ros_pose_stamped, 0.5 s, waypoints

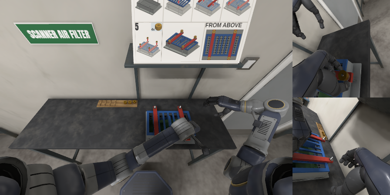R 453 -378 181, 21 31 -93, 53 76 38, 65, tips 15 7 124, 21 86 126, 4 87 125, -12 87 122, -28 89 109. L 335 -242 100, 0 0 -100, -57 82 0, 17, tips 16 -25 124, 14 -70 125, 7 -44 69, -10 -41 63, -22 -41 57. Base. Head 0 49. Camera 111 -3 685, 66 0 -75, 0 -100 0
right_pose: {position: {x: 0.4530, y: -0.3779, z: 0.1813}, orientation: {x: 0.295, y: 0.936, z: 0.184, w: 0.055}}
right_gripper: {position: 0.0645}
right_thumb: {thumb_x: 0.0146, thumb_y: 0.0069, thumb_z: 0.1244}
right_index: {index_x: 0.0207, index_y: 0.0862, index_z: 0.1256}
right_middle: {middle_x: 0.0042, middle_y: 0.0866, middle_z: 0.1252}
right_ring: {ring_x: -0.0125, ring_y: 0.0868, ring_z: 0.1219}
right_little: {little_x: -0.0279, little_y: 0.0891, little_z: 0.1093}
left_pose: {position: {x: 0.3350, y: -0.2421, z: 0.1000}, orientation: {x: -0.298, y: 0.954, z: 0.001, w: 0.002}}
left_gripper: {position: 0.0174}
left_thumb: {thumb_x: 0.0163, thumb_y: -0.0248, thumb_z: 0.1243}
left_index: {index_x: 0.0144, index_y: -0.0701, index_z: 0.1249}
left_middle: {middle_x: 0.0066, middle_y: -0.0444, middle_z: 0.0690}
left_ring: {ring_x: -0.0098, ring_y: -0.0408, ring_z: 0.0628}
left_little: {little_x: -0.0218, little_y: -0.0408, little_z: 0.0566}
base: {forward: 0.0000, left: 0.0000, turn_left: 0.000}
head: {pan: 0.001, tilt: 0.850}

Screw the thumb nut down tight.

right_pose: {position: {x: 0.4532, y: -0.3778, z: 0.1812}, orientation: {x: 0.295, y: 0.936, z: 0.184, w: 0.055}}
right_gripper: {position: 0.0644}
right_thumb: {thumb_x: 0.0145, thumb_y: 0.0064, thumb_z: 0.1243}
right_index: {index_x: 0.0207, index_y: 0.0859, index_z: 0.1256}
right_middle: {middle_x: 0.0043, middle_y: 0.0866, middle_z: 0.1251}
right_ring: {ring_x: -0.0125, ring_y: 0.0866, ring_z: 0.1218}
right_little: {little_x: -0.0279, little_y: 0.0895, little_z: 0.1090}
left_pose: {position: {x: 0.3349, y: -0.2421, z: 0.1001}, orientation: {x: -0.298, y: 0.955, z: 0.001, w: 0.002}}
left_gripper: {position: 0.0000}
left_thumb: {thumb_x: 0.0145, thumb_y: -0.0382, thumb_z: 0.1223}
left_index: {index_x: 0.0165, index_y: -0.0562, index_z: 0.1230}
left_middle: {middle_x: 0.0065, middle_y: -0.0446, middle_z: 0.0685}
left_ring: {ring_x: -0.0099, ring_y: -0.0408, ring_z: 0.0621}
left_little: {little_x: -0.0216, little_y: -0.0408, little_z: 0.0567}
base: {forward: -0.0001, left: -0.0001, turn_left: 0.000}
